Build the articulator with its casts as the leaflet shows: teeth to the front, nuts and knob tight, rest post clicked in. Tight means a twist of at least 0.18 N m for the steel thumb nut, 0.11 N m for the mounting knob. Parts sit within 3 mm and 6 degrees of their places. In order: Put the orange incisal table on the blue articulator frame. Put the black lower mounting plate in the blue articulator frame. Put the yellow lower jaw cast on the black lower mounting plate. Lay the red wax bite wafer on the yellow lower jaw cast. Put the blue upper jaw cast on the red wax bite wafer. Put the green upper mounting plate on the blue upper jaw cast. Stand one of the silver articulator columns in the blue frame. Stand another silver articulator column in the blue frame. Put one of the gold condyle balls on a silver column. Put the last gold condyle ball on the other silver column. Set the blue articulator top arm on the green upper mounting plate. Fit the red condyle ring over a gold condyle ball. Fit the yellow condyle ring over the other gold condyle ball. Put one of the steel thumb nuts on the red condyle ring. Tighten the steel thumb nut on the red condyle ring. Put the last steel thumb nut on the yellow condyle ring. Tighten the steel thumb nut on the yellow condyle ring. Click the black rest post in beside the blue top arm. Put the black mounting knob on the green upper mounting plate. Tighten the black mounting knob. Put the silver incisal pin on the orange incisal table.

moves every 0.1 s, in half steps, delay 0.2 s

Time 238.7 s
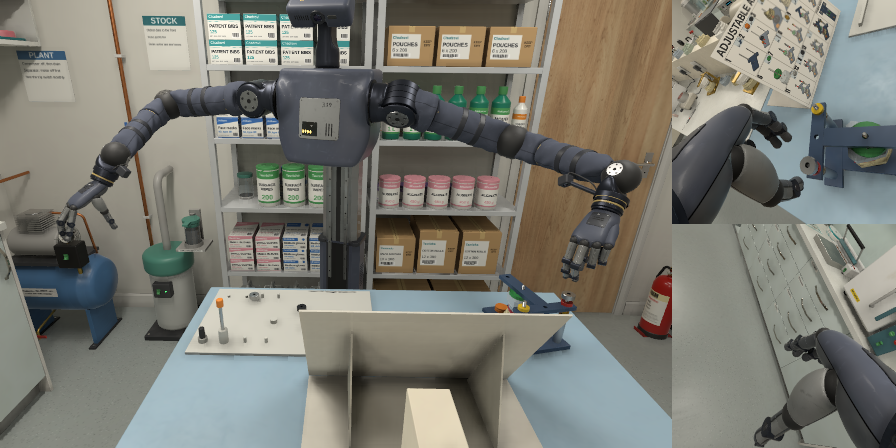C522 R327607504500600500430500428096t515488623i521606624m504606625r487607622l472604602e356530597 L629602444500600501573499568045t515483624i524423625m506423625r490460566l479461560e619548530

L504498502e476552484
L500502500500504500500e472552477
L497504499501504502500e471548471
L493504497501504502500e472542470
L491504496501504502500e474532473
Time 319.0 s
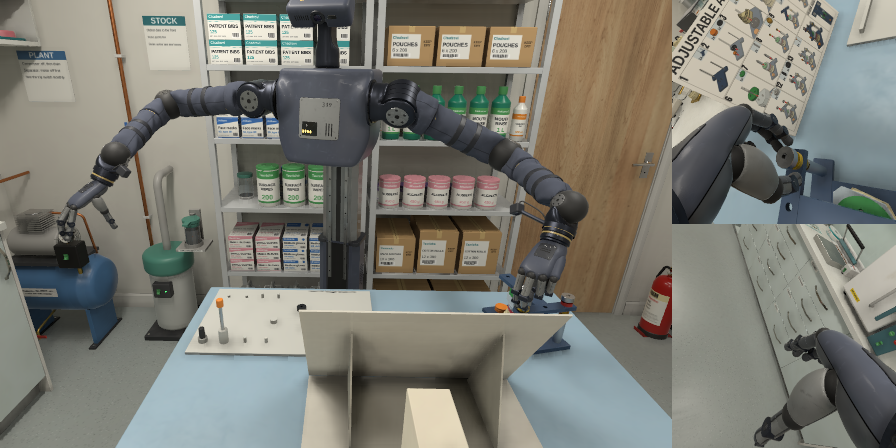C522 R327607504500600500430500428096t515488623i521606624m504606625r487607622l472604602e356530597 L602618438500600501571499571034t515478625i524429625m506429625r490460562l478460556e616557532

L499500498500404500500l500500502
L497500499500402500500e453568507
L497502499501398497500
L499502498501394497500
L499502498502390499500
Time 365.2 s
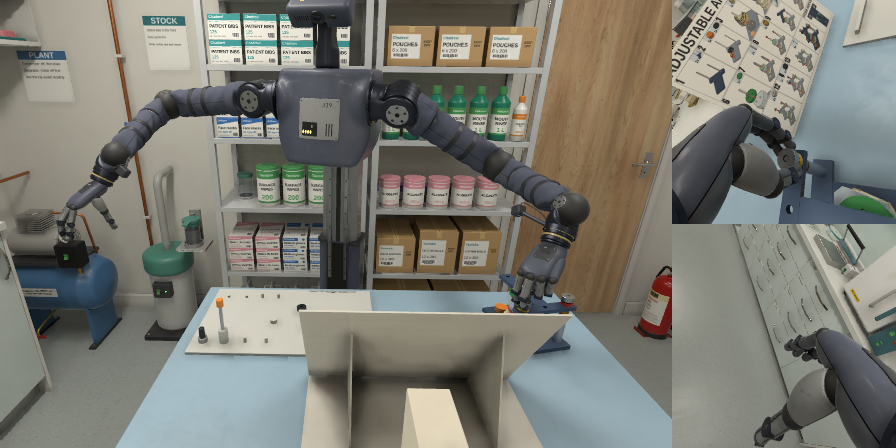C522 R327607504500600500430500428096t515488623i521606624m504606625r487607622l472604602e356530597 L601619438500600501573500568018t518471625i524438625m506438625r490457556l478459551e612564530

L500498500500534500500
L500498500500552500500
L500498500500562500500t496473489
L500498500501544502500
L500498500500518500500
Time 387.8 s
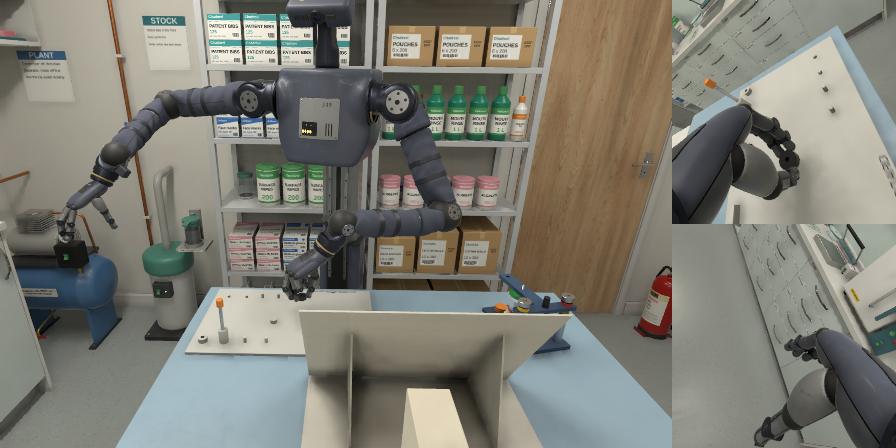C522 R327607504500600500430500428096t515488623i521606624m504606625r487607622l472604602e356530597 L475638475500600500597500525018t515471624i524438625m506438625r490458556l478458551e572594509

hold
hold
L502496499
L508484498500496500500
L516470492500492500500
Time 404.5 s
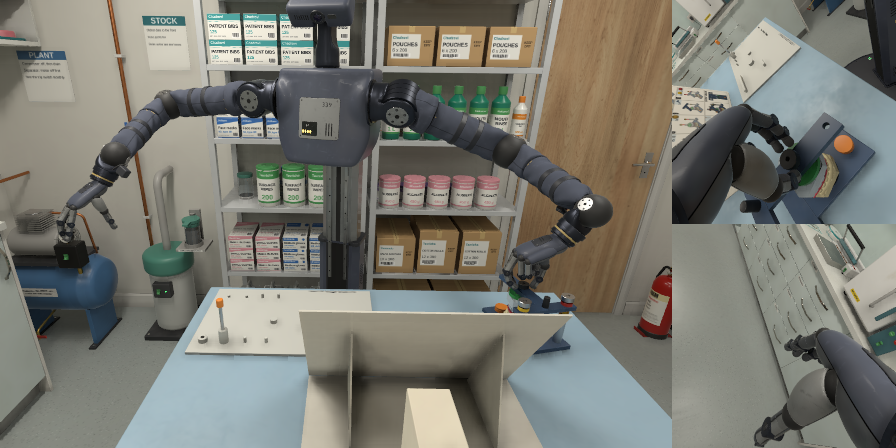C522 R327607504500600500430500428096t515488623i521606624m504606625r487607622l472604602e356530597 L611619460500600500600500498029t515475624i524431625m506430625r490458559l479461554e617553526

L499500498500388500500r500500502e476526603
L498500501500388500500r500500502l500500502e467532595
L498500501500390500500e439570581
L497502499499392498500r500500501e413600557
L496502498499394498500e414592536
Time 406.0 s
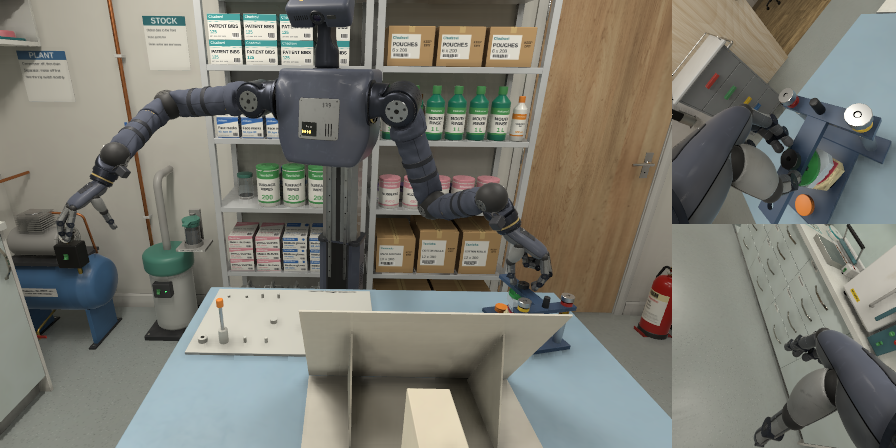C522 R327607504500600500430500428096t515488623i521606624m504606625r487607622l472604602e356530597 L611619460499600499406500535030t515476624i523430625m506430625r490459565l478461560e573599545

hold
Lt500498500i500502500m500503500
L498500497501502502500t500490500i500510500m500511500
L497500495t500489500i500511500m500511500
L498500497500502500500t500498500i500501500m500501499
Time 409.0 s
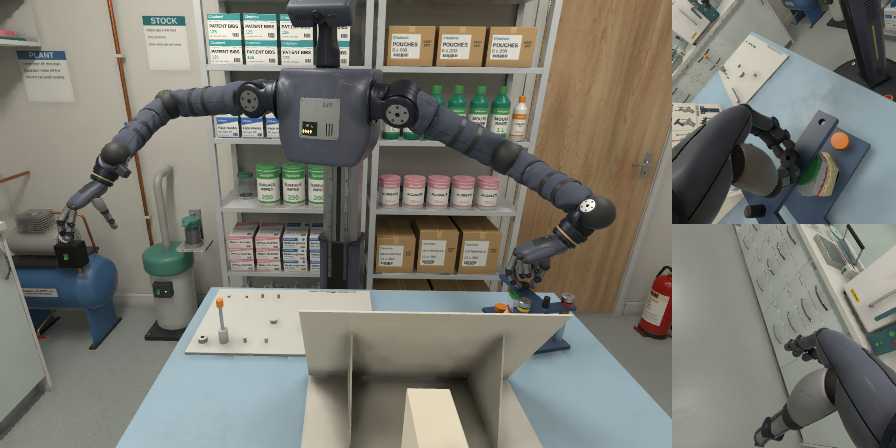C522 R327607504500600500430500428096t515488623i521606624m504606625r487607622l472604602e356530597 L611619460500600500597500475017t515469624i524436625m505438625r490457556l478458551e615557524

L499492503500532500500e503476477
hold
hold
hold
L499498503t501484495i499509497m500507498
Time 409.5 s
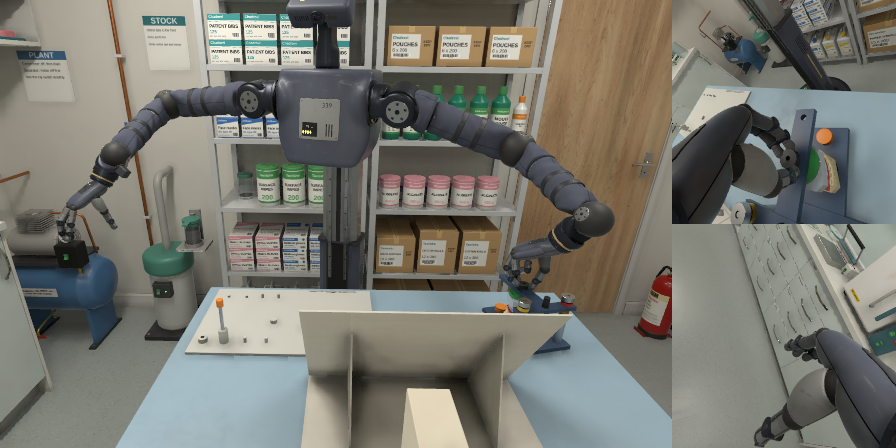C522 R327607504500600500430500428096t515488623i521606624m504606625r487607622l472604602e356530597 L611619460500600501573501432017t515469624i524436625m505438625r490457556l478458551e616549513

L499502503500498500500t500493498i499504499m500503499
L499502503500496500500t500501500i500499500m500499500
L499502503500492500500t500502500i500498500m500498500
L501502502500486500500t500502500i500497500m500497500
L500500500500472500500t500503500i500496500m500496500
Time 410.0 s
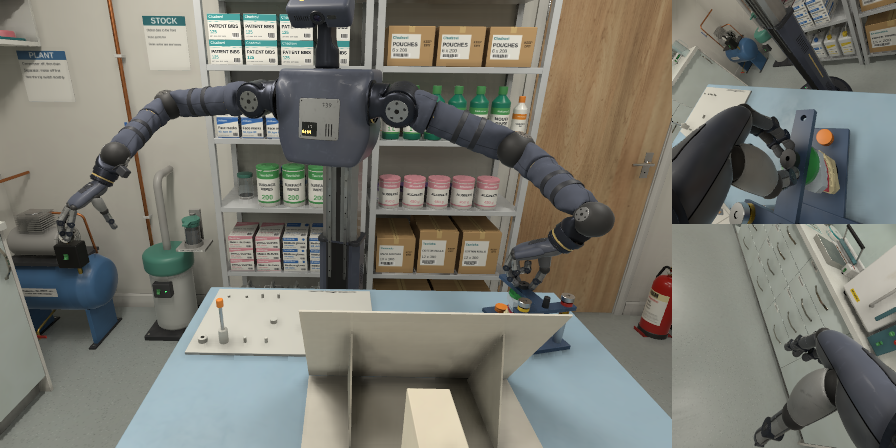C522 R327607504500600500430500428096t515488623i521606624m504606625r487607622l472604602e356530597 L611619460500600501575501434020t515471624i524435625m505437625r490457556l478458551e616549513

L500502500500440500500t500505500i500496500m500495500r500500503l500501503
L498502501500408500500t500504500r500501504
L499500503500392500500m501497500r500502507l501502506
L502498503500390500500e494536602
L504500502502390499500r500499503l500500503
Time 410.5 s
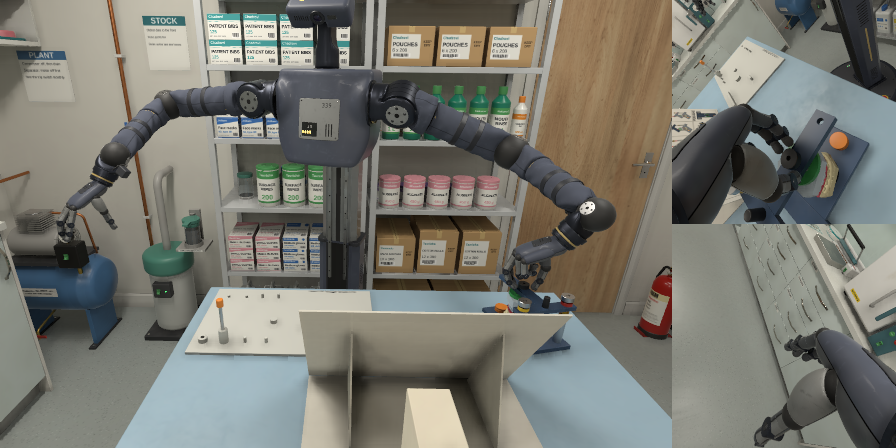C522 R327607504500600500430500428096t515488623i521606624m504606625r487607622l472604602e356530597 L611620460499600501596501470030t514476624i524431625m505431625r490458559l478459553e617553522

L500500500502390499500r500500502l500500502
L499500498499390498500r500500502
L500500500499390498500
L498500501500392500500r500501501l501500501e456542581
L496500500500394500500r500501501e431574560
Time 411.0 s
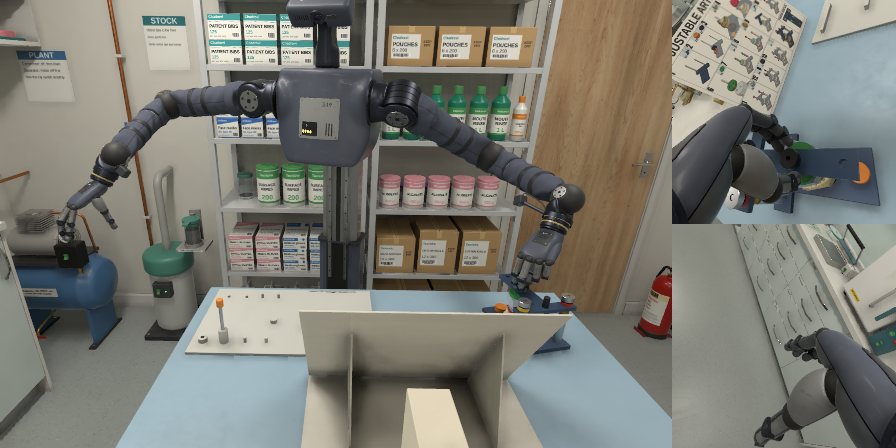C522 R327607504500600500430500428096t515488623i521606624m504606625r487607622l472604602e356530597 L611620460500600501568499573031t514477624i524430625m506430625r490459565l478461559e613562548

L496500498499394498500e423582540
L496502498499394498500
L495502496501394497500e422580491
L495502496502392499500
L498500497502390499500
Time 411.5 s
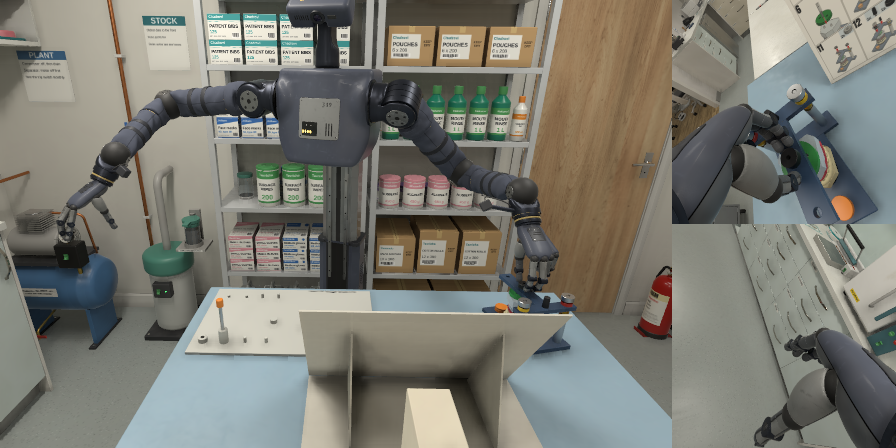C522 R327607504500600500430500428096t515488623i521606624m504606625r487607622l472604602e356530597 L611619461499600500478499597031t514477624i524430625m506430625r490460566l479461559e597578563

L498500497502390499500
L497500495502410499500
L495500496503438498500
L496500498503468498500
hold
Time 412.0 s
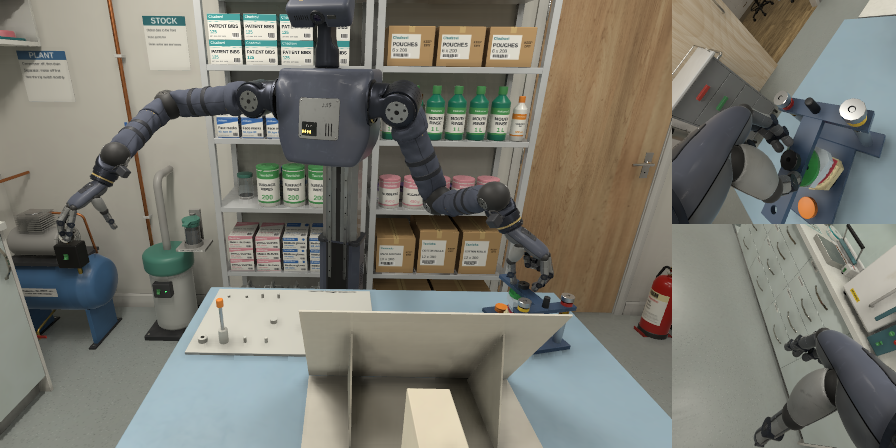C522 R327607504500600500430500428096t515488623i521606624m504606625r487607622l472604602e356530597 L611619460499600499409499542031t514477624i524430625m506430625r490460566l479461559e577596548

hold
hold
Lt501497500i500503500m500503500
L497502499500502500500t501489500i500511500m500511500
Lt500488500i500512500m500512500
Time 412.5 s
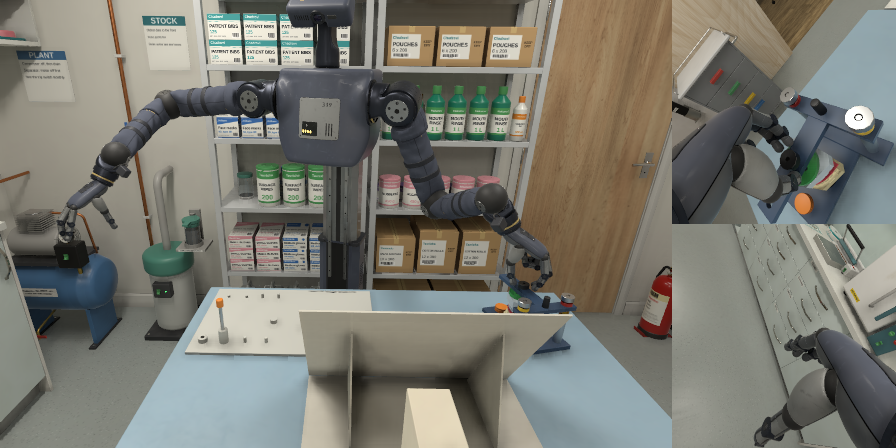C522 R327607504500600500430500428096t515488623i521606624m504606625r487607622l472604602e356530597 L611619460500600500406500534031t514476624i524430625m506430625r490460566l479461559e575598544

L498500501500502500500t500496499i500502499m500502499
L500500500500504500500t501490496i499501498m499503497r500500498l500500498
L500498500t502483493i498505497m499507495r500500497
L503494501500504500500t502482494i499508498m499509496r500500497l500500497
L503490501500506500500t501483495i499509498m500510496r500500497
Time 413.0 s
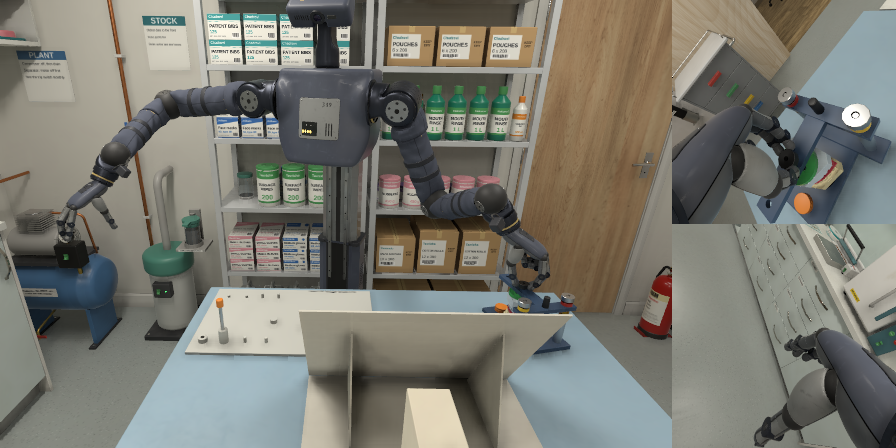C522 R327607504500600500430500428096t515488623i521606624m504606625r487607622l472604602e356530597 L611620460500600500407500536018t515469624i524437625m506436625r490460565l479461558e575598544

L503490501500514500500r500500497l501499498
L504492502499530498500r500500497l501499498
L504492502499562498500t500482494i499507498r500500497l500499498e545466555
L503492501500592500500e568444573
L503492501498606501500m500508497r500499497l500500498
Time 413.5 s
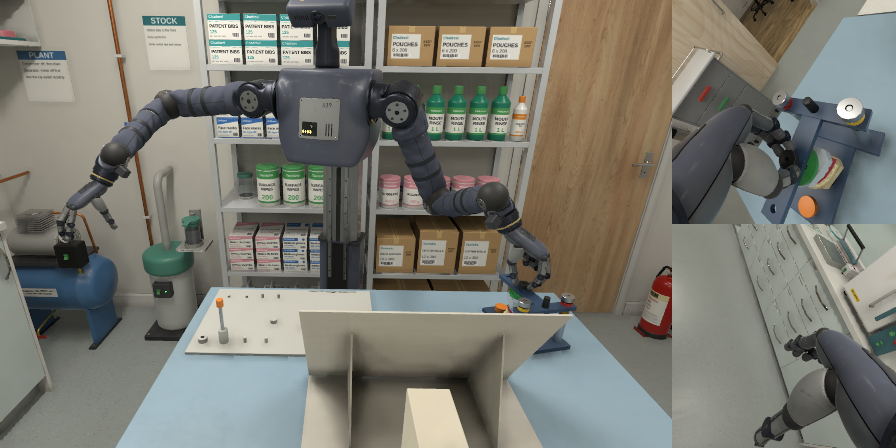C522 R327607504500600500430500428096t515488623i521606624m504606625r487607622l472604602e356530597 L611619460500600501415499552017t516470624i524438625m506437625r490460560l479460555e577597548

L504492502498608501500
L503492501498610501500i498507497l500499498
L503492501498610501500e579418506
L503492501497606502500t499482494r499499499l500499499e565434479
L502492499497604502500e552452459
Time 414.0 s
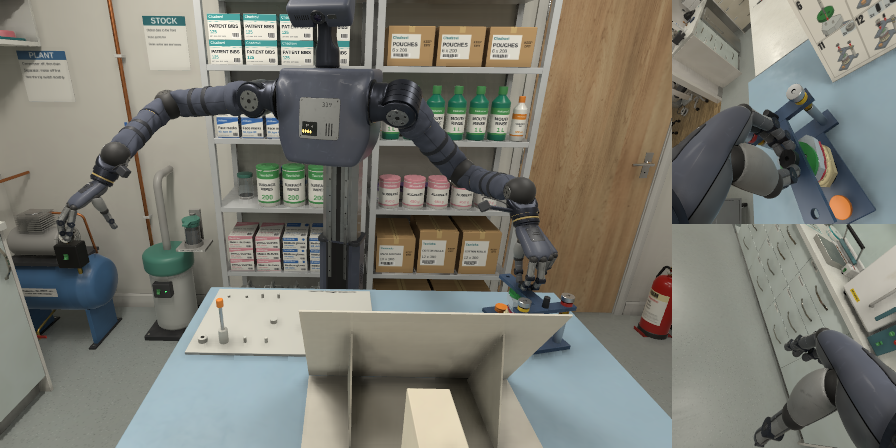C522 R327607504500600500430500428096t515488623i521606624m504606625r487607622l472604602e356530597 L611619461500600502484498599017t517469624i524438625m507437625r490459557l479459552e597578562

L503492498498606501500e546462437
L502492499499608503500t498483494r500498499
L501492497499610503500
L501492497499610503500
L501492497499610503500
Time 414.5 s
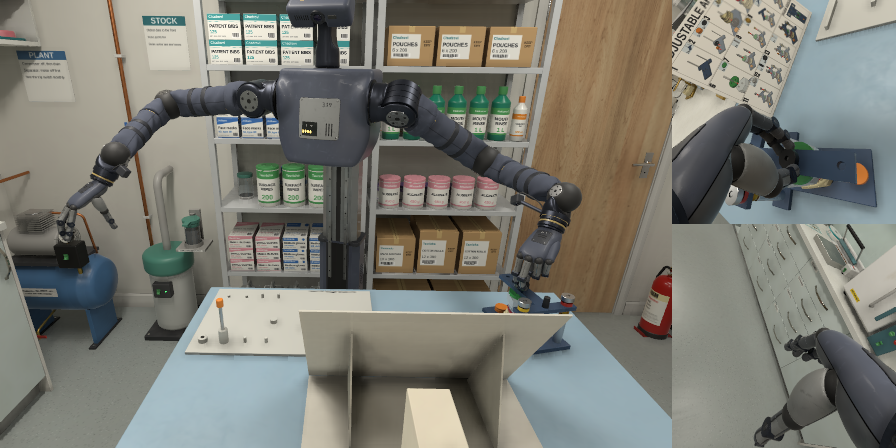C522 R327607504500600500430500428096t515488623i521606624m504606625r487607622l472604602e356530597 L611619461501600501579499561017t516469624i523437625m507436625r490457556l478458551e610566550

L499492498498610501500
L499492498500610500500
L499492498500606500500e507450411
L500490500501584502500e502460433
L500490500501558502500e501468455
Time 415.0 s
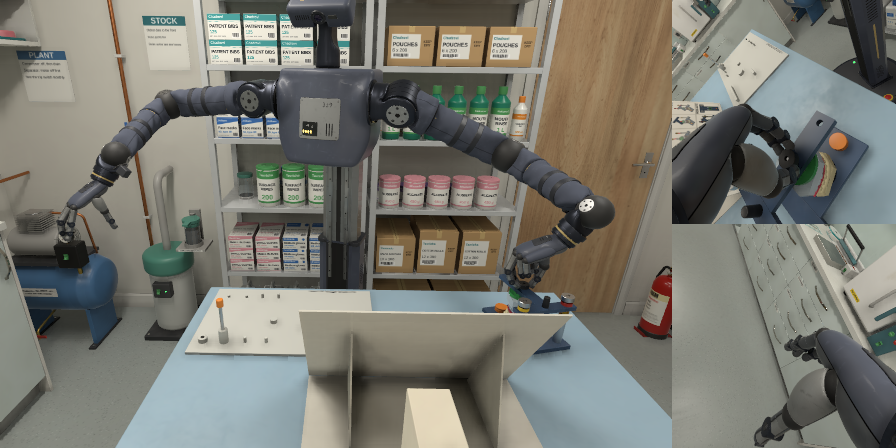C522 R327607504500600500430500428096t515488623i521606624m504606625r487607622l472604602e356530597 L611619461500600500594500467017t516469624i523437625m507436625r490457556l478458551e616556524

L498490501500532500500e503478477
L498490501e503486493
hold
hold
L497496499t499487495i500506498m499508496
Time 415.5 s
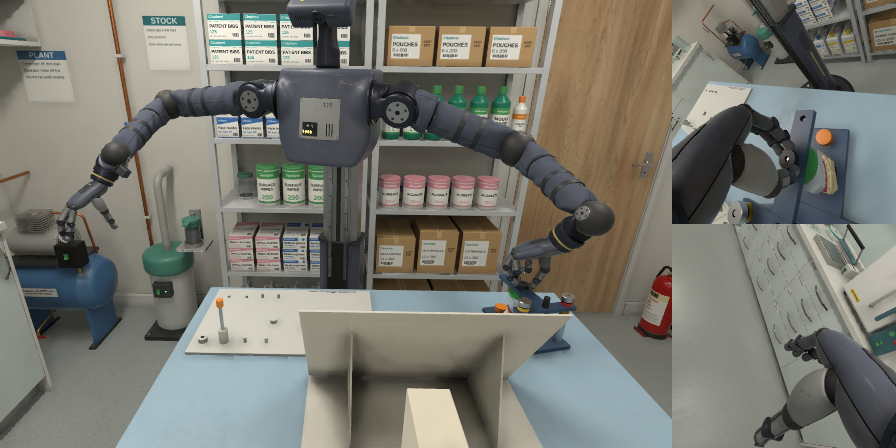C522 R327607504500600500430500428096t515488623i521606624m504606625r487607622l472604602e356530597 L611619460500600500576500435017t515469624i523437625m507436626r490457556l478458551e616549514

L497502499500498500500t499495499i500502500m500503499
L497500499500496500500t500501500i500499500m500499500
L498500501500494500500t500502500i499498500m500498500
L500500500500486500500t500502500i499496500m500497500
L500502500500474500500t500503500i500495500m500496500
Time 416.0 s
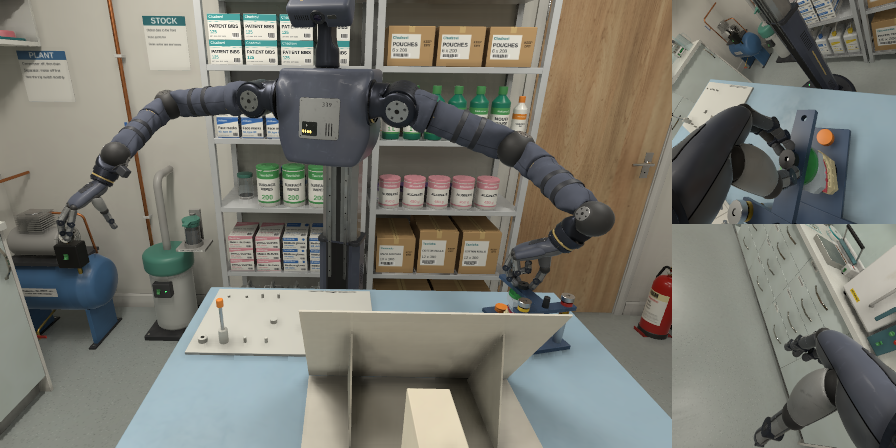C522 R327607504500600500430500428096t515488623i521606624m504606625r487607622l472604602e356530597 L611619460500600500577500437020t515471624i524436625m507435626r490457556l478458551e616549514

L500502500500442500500t500504500i500495500m500496500r500501502l500500502
L498502501500410500500i500498500r500502506l500501503
L500500504500394500500i500499500r500502504l500501503
L502500503500392500500t500501500r500503504l501502505
L503500501500392500500r500502504e487534602
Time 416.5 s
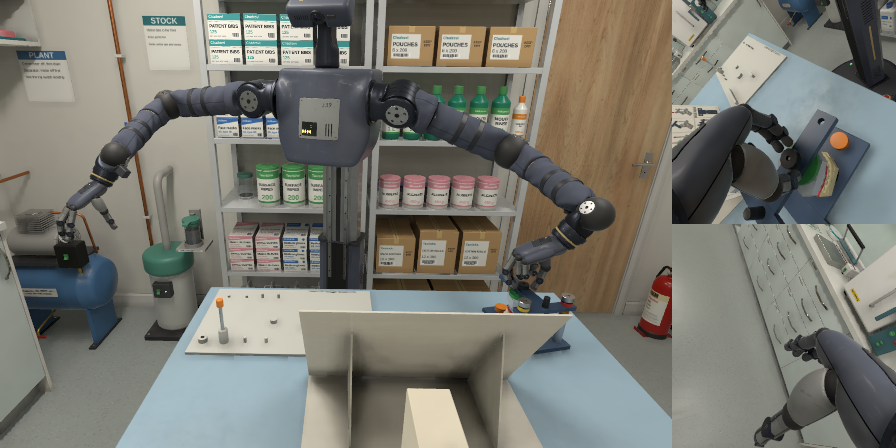C522 R327607504500600500430500428096t515488623i521606624m504606625r487607622l472604602e356530597 L611620460500600501598500483030t515475624i523431625m506430626r490459560l478459554e617553522

L500500500500392500500l501501504
L500498500502392499500r500500502
L498500501500392500500r500499502
L498500501499394498500e454544579
L498500501499396498500e430576559
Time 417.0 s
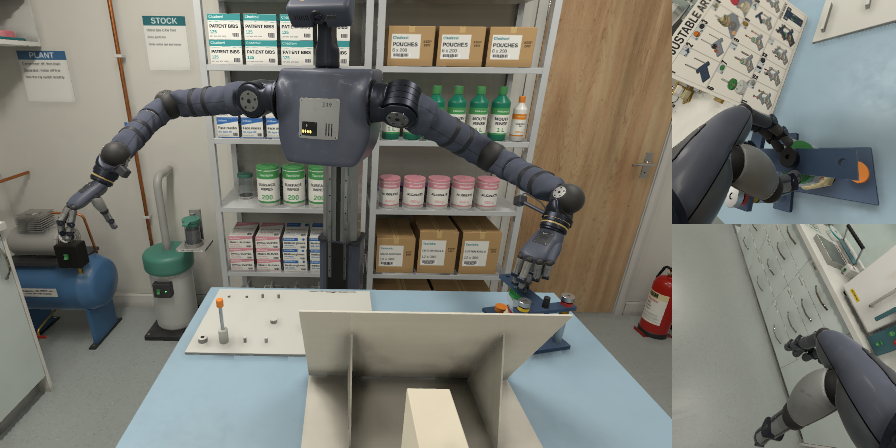C522 R327607504500600500430500428096t515488623i521606624m504606625r487607622l472604602e356530597 L611620460500600501568499573031t515476624i523430625m506430626r490461564l479461559e613561549

L496500498499398498500e427580537
L495502496500398500500
L496502498500396500500e426578494
L498502497502394499500
L498502497502392499500
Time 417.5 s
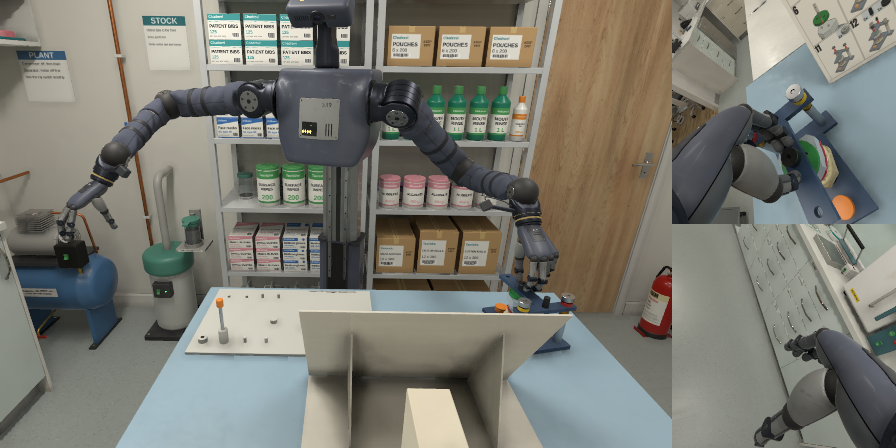C522 R327607504500600500430500428096t515488623i521606624m504606625r487607622l472604602e356530597 L611619461499600501489499599031t515476624i523430625m506430626r490460566l479461559e598577563

L496500498501392497500
L496500498503412498500
L495500496503440498500
L496502498502468499500
hold
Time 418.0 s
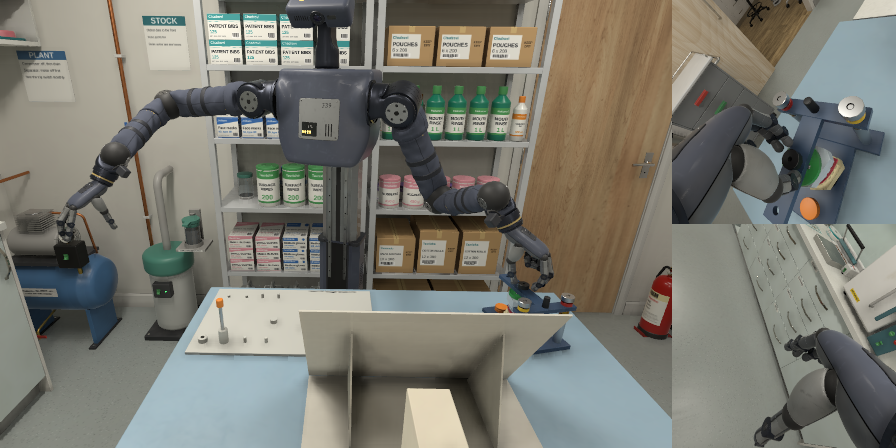C522 R327607504500600500430500428096t515488623i521606624m504606625r487607622l472604602e356530597 L611619460500600500411500546031t515476624i523430625m506430626r490460566l479461559e578596550

hold
hold
L498500497503502501500t500498500i500501500m500503499
L495500496t500490500i500510500m500511499
L496500498503502501500t500489500i500511500m500512500
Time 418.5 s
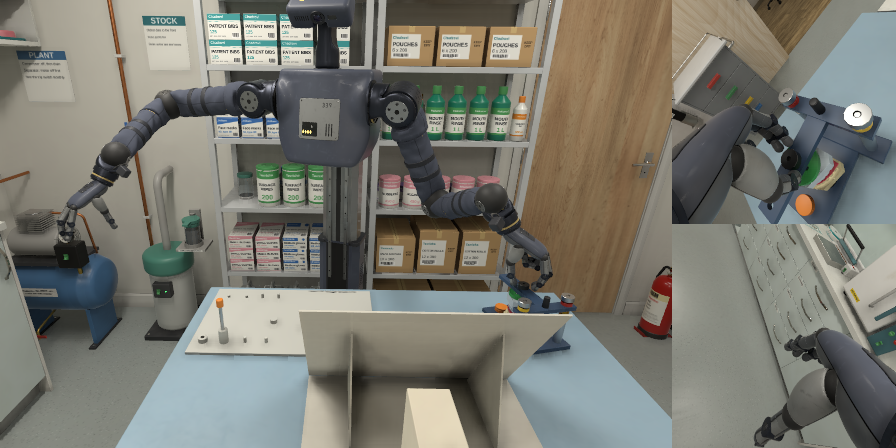C522 R327607504500600500430500428096t515488623i521606624m504606625r487607622l472604602e356530597 L611619461500600500407500537031t515476624i523430625m506430626r490460566l479461559e575598545

Lt500495500i500505500m500504500
L500500500500502500500t501495498i500499499m500501498
L498500501500504500500t501488496i499502498m499504497r500500497l500500497
L500496500500504500500t502482493i499507497m499507496
L503492501500506500500t501484494r500500497l501500497
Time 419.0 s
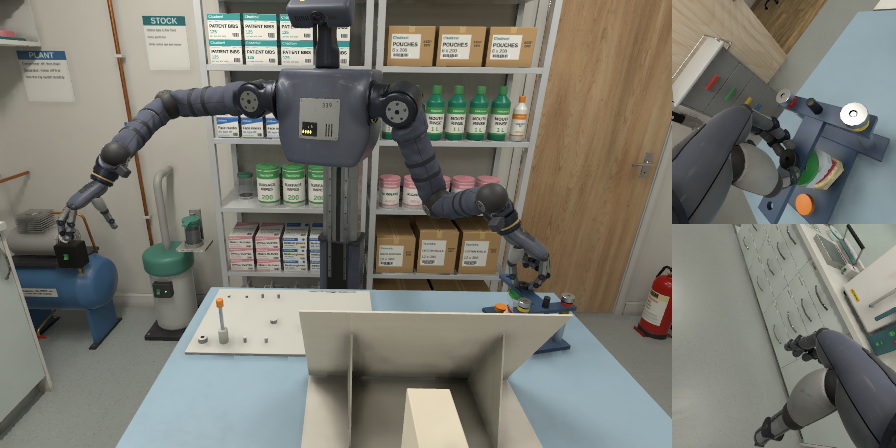C522 R327607504500600500430500428096t515488623i521606624m504606625r487607622l472604602e356530597 L611619460500600501408499539020t515470624i524435625m507436625r490460565l479461559e576598545

L505492501500516500500t501483494i499510497m500510496r500500497l501499498
L505492501500530500500l501499498
L505492501498560501500i498508498m500509497r500500497l500500498
L504494502498590501500t500482494m500508497l500500498e560446571
L504494502498604501500r500499497l500500498
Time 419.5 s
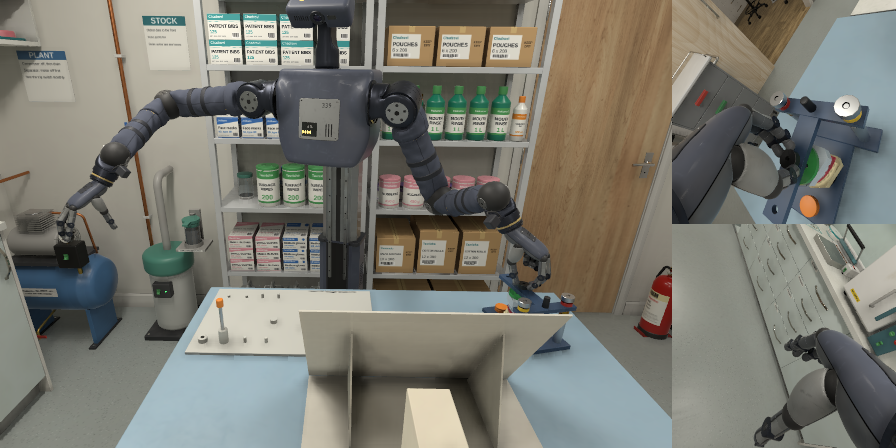C522 R327607504500600500430500428096t515488623i521606624m504606625r487607622l472604602e356530597 L611619460499600502416498555017t516469624i524437625m506437624r490460561l479460555e578596548

L504494502497606502500
L503494501497606502500i499509497l500499498
L503494501497606502500e578420504
L502494499498606501500t498483494r499499499
L502494499498606501500e552452454
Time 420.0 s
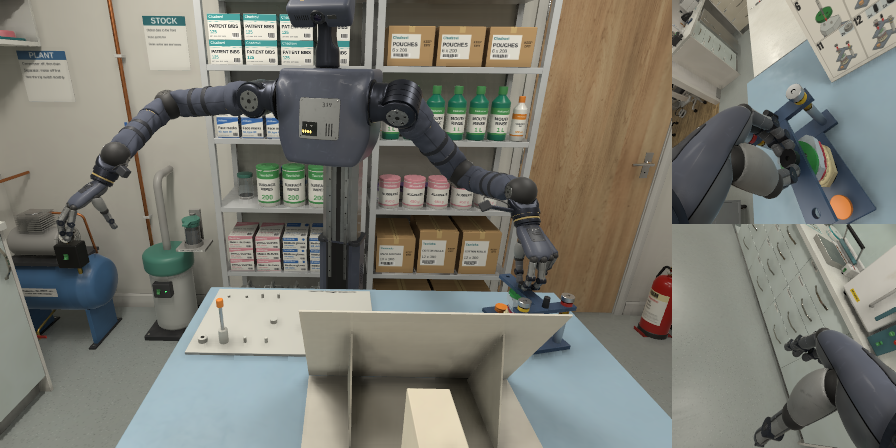C522 R327607504500600500430500428096t515488623i521606624m504606625r487607622l472604602e356530597 L611619461500600502495498600017t517469624i524436625m506437625r490459557l479459552e597578562

L502494499499608503500
L502494499498608504500r500498499l500499500
L500492500498608504500
L499492498499606503500
L499492498501606502500
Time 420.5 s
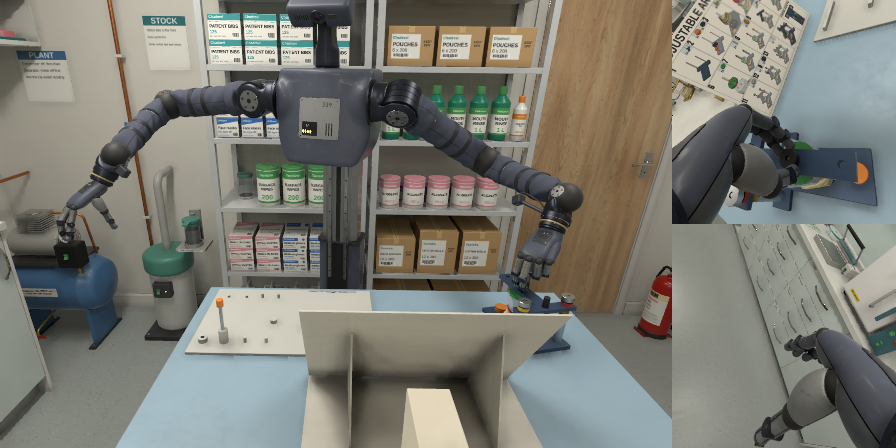C522 R327607504500600500430500428096t515488623i521606624m504606625r487607622l472604602e356530597 L611619461500600502574498568017t516469624i524437625m506437625r490458556l478459551e610566549

L499492498501608502500
L499492498499608503500
L498492501499602503500
L498492501500580500500e505458439
L498492501500554500500e506456456
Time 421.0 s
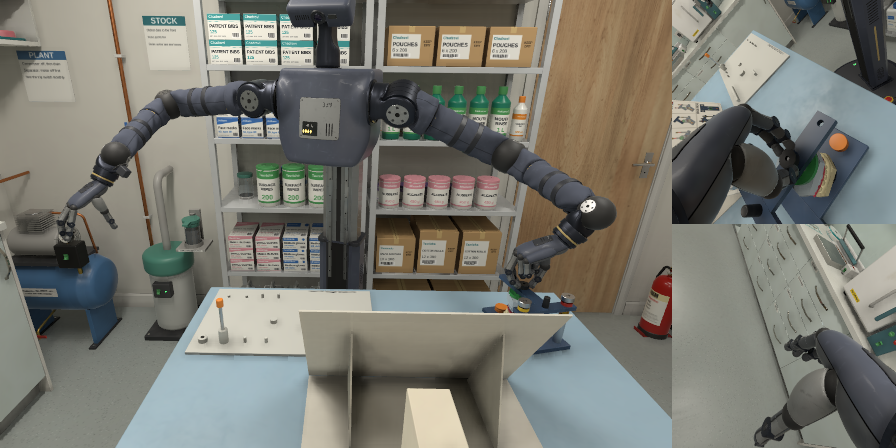C522 R327607504500600500430500428096t515488623i521606624m504606625r487607622l472604602e356530597 L611619460499600501595501468017t515469624i524437625m506437625r490457556l478458551e616556524

L498492501500526500500e504470476
L498492501500508500500
hold
hold
L498498501
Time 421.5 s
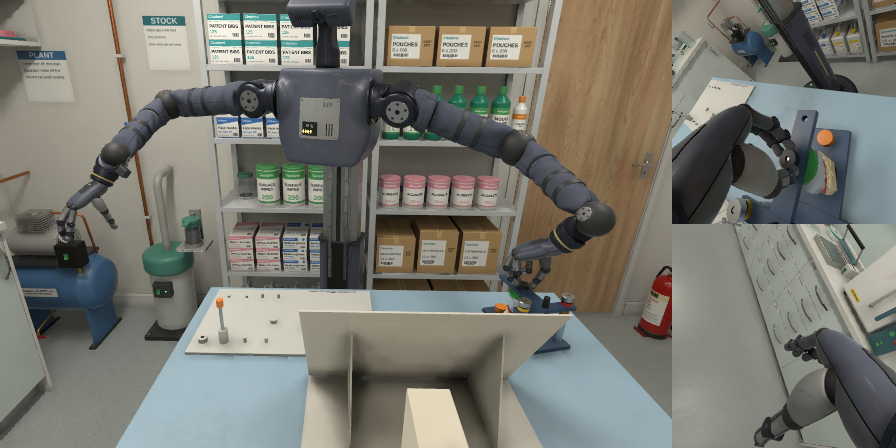C522 R327607504500600500430500428096t515488623i521606624m504606625r487607622l472604602e356530597 L611619460500600501578501438017t515469624i524437625m506436625r490457556l478458551e616548514

L497504499
L497504499500496500500
L498502501500490500500
L500502500500480500500t500489497i498505499m500507497
L500502500500474500500t501487496m500508497
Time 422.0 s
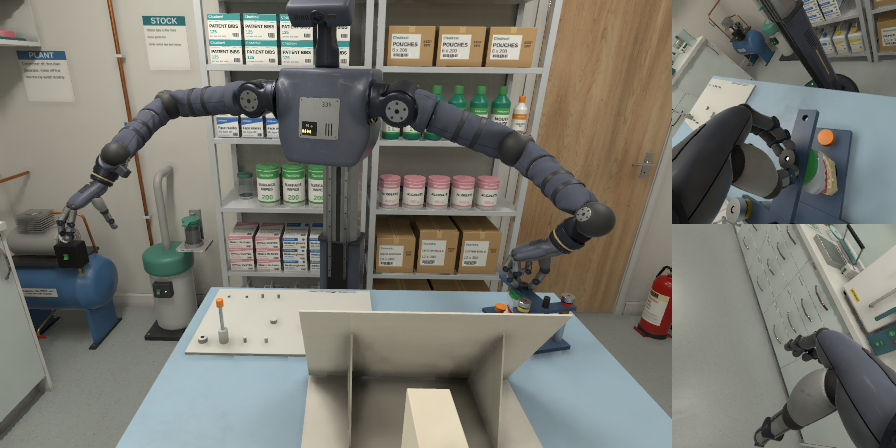C522 R327607504500600500430500428096t515488623i521606624m504606625r487607622l472604602e356530597 L611620460500600501580501439017t514469624i524437625m506437625r490457556l478458551e616549514

L500502500500480500500m500507497
Lt501485496i499507498m500508497
Lt502483495m500509496
L500502500t502482494i499508497
hold
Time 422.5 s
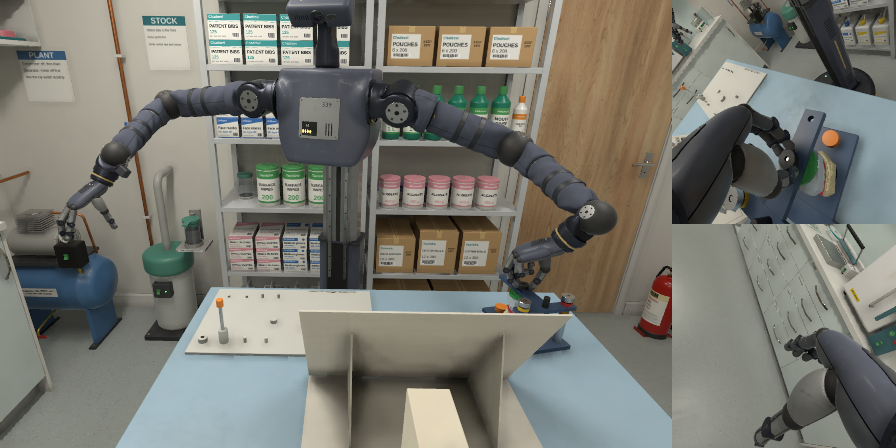C522 R327607504500600500430500428096t515488623i521606624m504606625r487607622l472604602e356530597 L611620460500600501587501451017t514469624i524437625m506437625r490457556l478458551e616550516

L499502503500504500500
L499500503500510500500
L501500502500520500500
L500500500500526500500t501485496i498506499m500508497
L500500500500518500500
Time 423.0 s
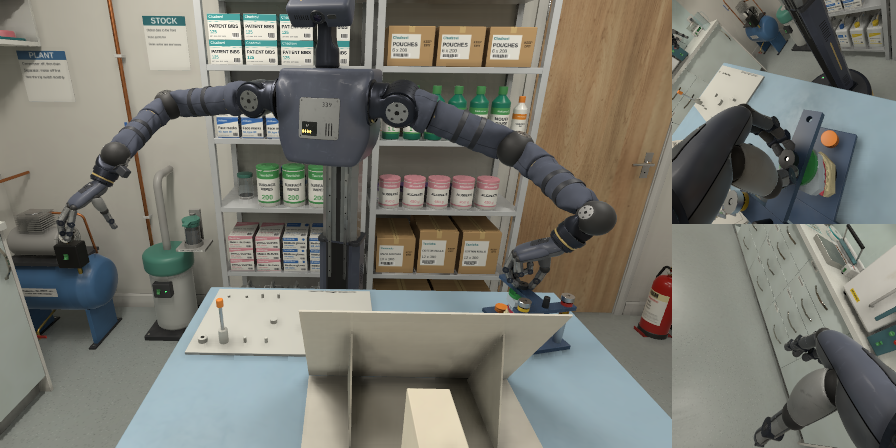C522 R327607504500600500430500428096t515488623i521606624m504606625r487607622l472604602e356530597 L611620461500600501585501447017t515469624i524438624m506437625r490457556l478458551e616549516

hold
Lt501484495i499507498
Lt501482494i499508497m500509496
Lt501487496i499506498m500507497
Lt500495499i499502500m500503499
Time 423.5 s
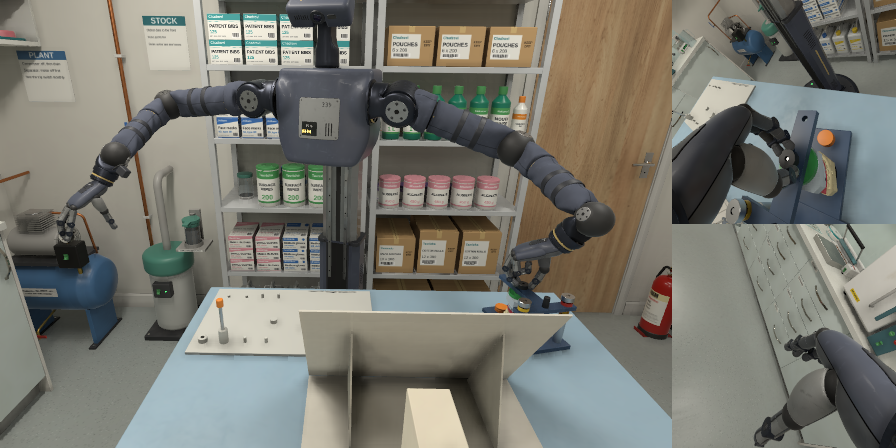C522 R327607504500600500430500428096t515488623i521606624m504606625r487607622l472604602e356530597 L611620461500600501579501438017t515469624i523437625m506437625r490457556l478458551e616549514

L499500498500498500500t500501500i500499500m500499500
Lt500502500i500498500m500498500
L499500498500494500500t500503500i500497500m500497500
L500500500500486500500t500504500i499496500m500496500
L500500500500474500500t500505500i500496500m500496500r500502503l501502503
L500500500500444500500l500501503
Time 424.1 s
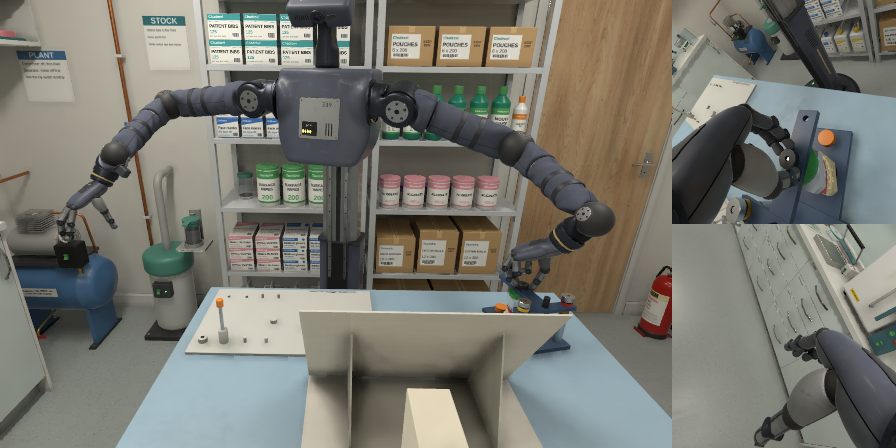C522 R327607504500600500430500428096t515488623i521606624m504606625r487607622l472604602e356530597 L611620460500600501580501440022t515472624i524434625m506434625r490457556l478458551e616549514

L500500500500414500500r500502506l500502505
L502500503501398497500r500500504l500501503e505528588
L502500503501396497500r500500503
L501498502500396500500r500500502l501500502
L500498500500396500500r500500502e481530600
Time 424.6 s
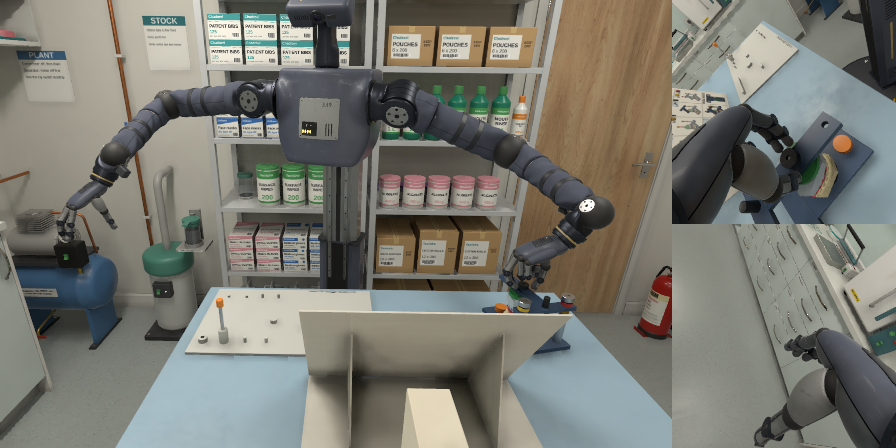C522 R327607504500600500430500428096t515488623i521606624m504606625r487607622l472604602e356530597 L611620460500600501600500495031t515476624i524430625m506430625r490459562l478460556e617554527

L500500500499396498500r500500502
L498500501499398498500r500500502l500500502e468530590
L498500501499398498500e455546576
L497502499499398498500r500501501e440564560
L496502498500398500500e439566542
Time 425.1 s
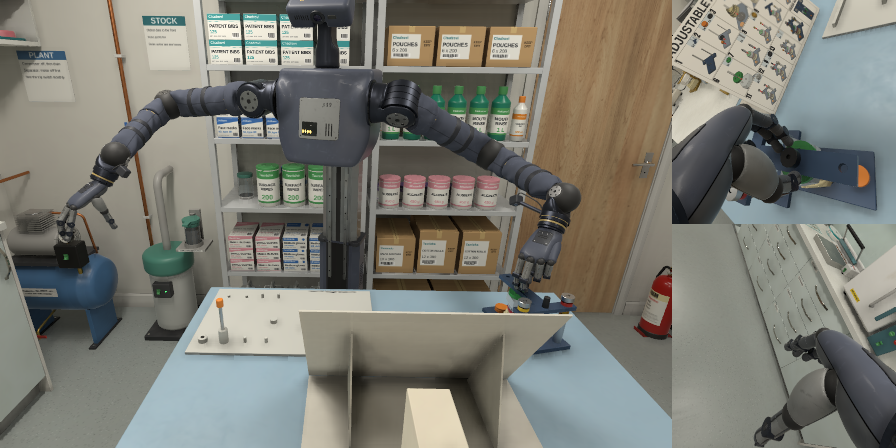C522 R327607504500600500430500428096t515488623i521606624m504606625r487607622l472604602e356530597 L611620460500600502562499578031t515476624i524430625m506430625r490459565l479461558e612562553

L496502498502400499500e438568521
L496502498501400497500
L498502497501398497500
L498502497502396499500
L499500498502398499500
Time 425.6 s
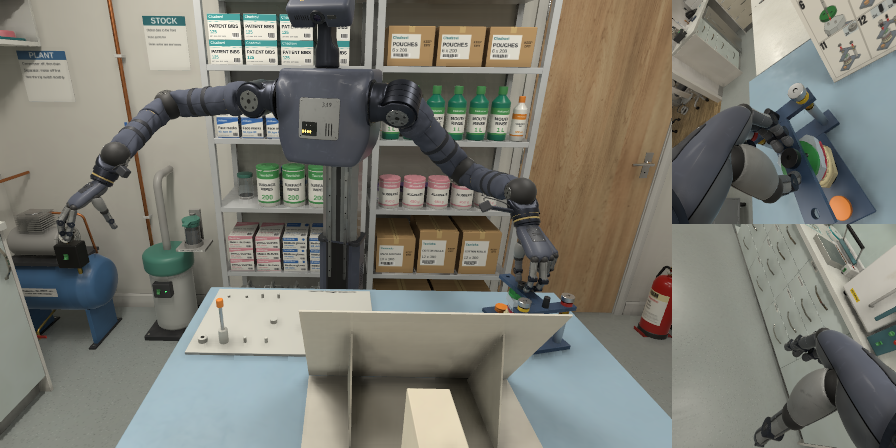C522 R327607504500600500430500428096t515488623i521606624m504606625r487607622l472604602e356530597 L611620461499600501474499597031t515476624i524430625m506430625r490460566l478461560e596579562

L496500498502418496500
L496500498503444498500
L497502499502470499500
hold
hold
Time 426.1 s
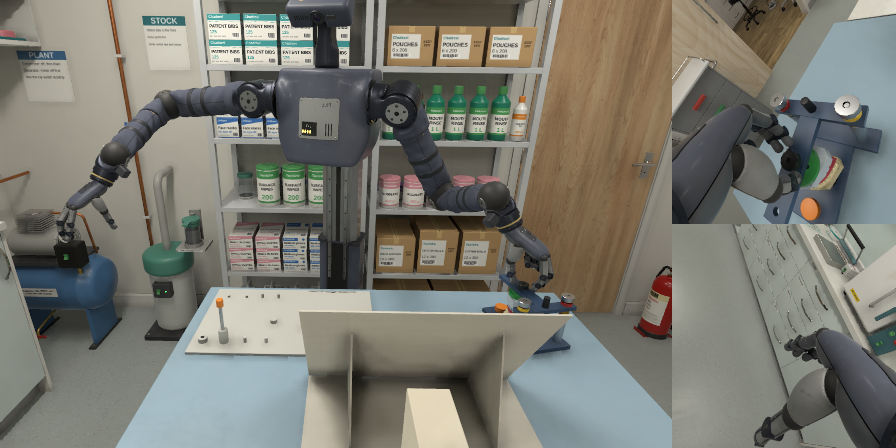C522 R327607504500600500430500428096t515488623i521606624m504606625r487607622l472604602e356530597 L611619460500600500413500550031t515476624i524430625m506430625r490460566l478461560e581594550

hold
L499500498t500497500i500503500m500502500
L496500498503502501500t500489500i500511500m500511500
Lt500488500i500512500
L497500499500504500500t500498500i500501500m500501500
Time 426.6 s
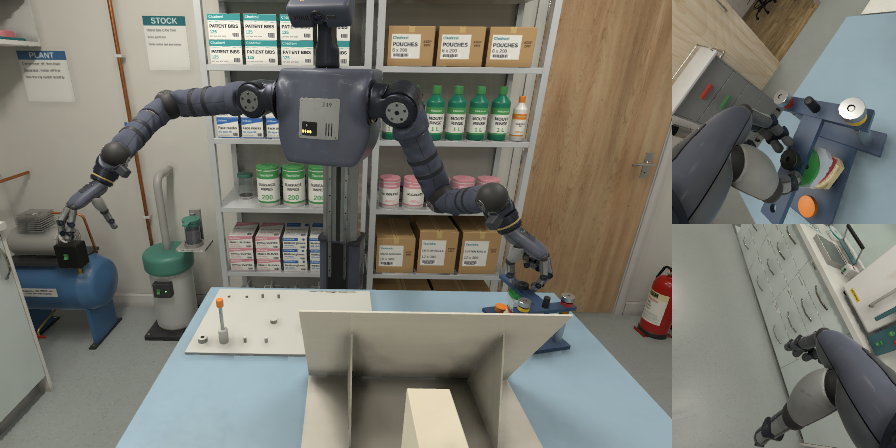C522 R327607504500600500430500428096t515488623i521606624m504606625r487607622l472604602e356530597 L611620460500600501411500546030t515476624i524431625m506431625r490460566l478461560e580595548

L498500501t501492497i499502498m500500498r500500499l501500499
Lt502484494i498506497m500504497r500500497l501500497
L502494499500504500500t503482494i498509497m500507497
L504492500500506500500i498510497r500500497l501500497
L504492500500516500500t502483495i499511497m500509497r500500497
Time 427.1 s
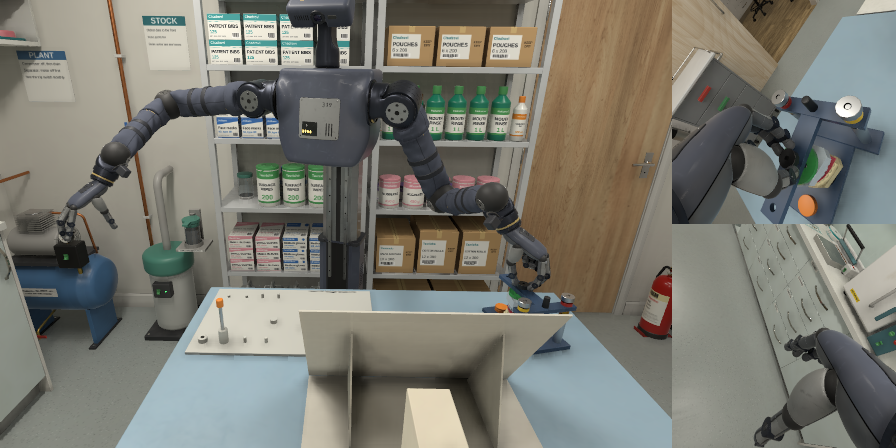C522 R327607504500600500430500428096t515488623i521606624m504606625r487607622l472604602e356530597 L610620460500600501412499548018t515469624i524436625m506436625r490460565l479461558e580595549

L505492501497530499500t502482494m500508497l500500498
L505492501497560499500r500500497l500500498
L503492501498586501500
L503492501498600501500m499506498r500499497l500499498
L503492501498604501500
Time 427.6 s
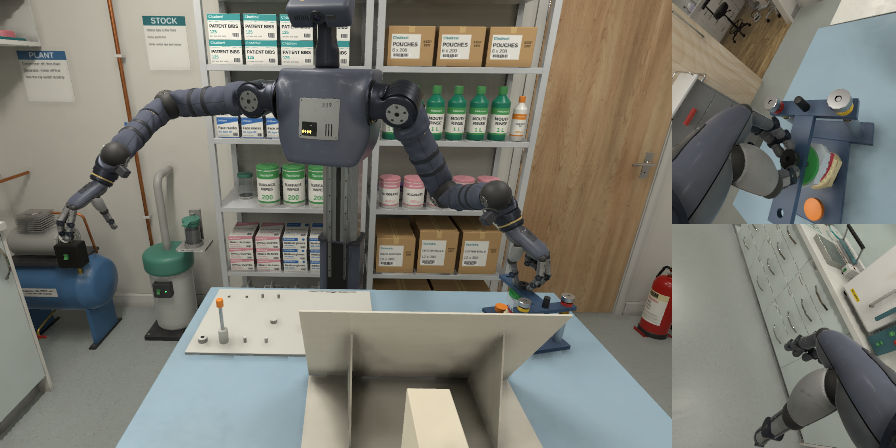C522 R327607504500600500430500428096t515488623i521606624m504606625r487607622l472604602e356530597 L611619461500600502427499568017t516470624i524437625m506438624r490460560l479460554e584591555

L503492501498604501500
L503492501498604501500t499482494r500499499l500499498e572420491
L502492499498604501500e557442467
L502492499497600502500
L502492499498580504500m501507497r499499499
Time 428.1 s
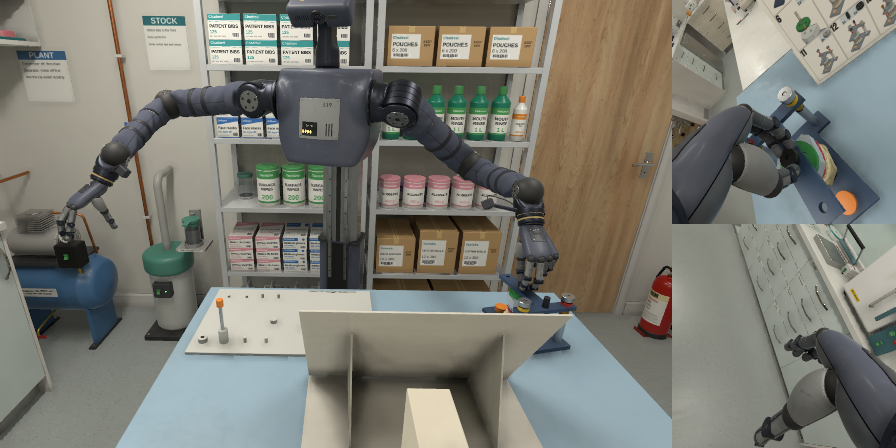C522 R327607504500600500430500428096t515488623i521606624m504606625r487607622l472604602e356530597 L611619461500600503511497599016t517468624i525436626m505437625r490459557l479459552e604570562

L502492499499554503500
L502492499498528501500
hold
L498492501500502500500
hold
